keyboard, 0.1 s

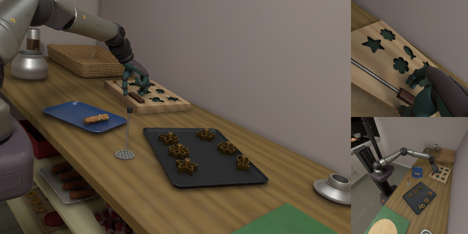R -105 366 1209, -3 100 -3, 84 4 54, 47, tips 15 16 125, 24 79 125, 6 77 125, -10 41 61, -22 40 55. Base. Camera 412, 5 34 94, 99 -15 0

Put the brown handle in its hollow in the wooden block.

> r1 z2 little 0 0 1
